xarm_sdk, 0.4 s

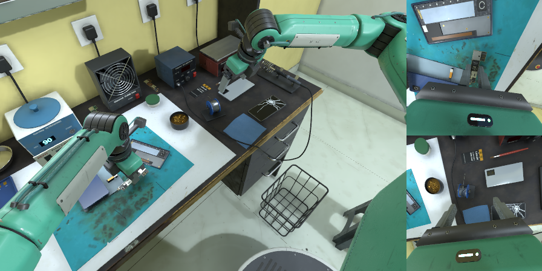R 597 -321 153, 35 -5 -94, -14 -99 0, 90. L 645 89 39, 0 -1 -100, -100 -2 0, 18. Base. Camera 271 200 621, 42 -48 -77, -76 -65 -2
right.set_servo_cartesian([597.1, -320.9, 153.1, -179.9, -20.5, -7.9])
right.set_gripper_position(692)
left.set_servo_cartesian([645.2, 88.8, 39.4, 179.8, -0.4, -89.0])
left.set_gripper_position(139)
base.move(0.0, 0.0, 0.0)

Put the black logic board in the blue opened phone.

right.set_servo_cartesian([597.1, -320.7, 153.2, -180.0, -20.6, -7.8])
left.set_servo_cartesian([657.4, 56.5, 39.3, 180.0, -0.6, -115.7])
left.set_gripper_position(115)
base.move(0.0, 0.1, 0.0)
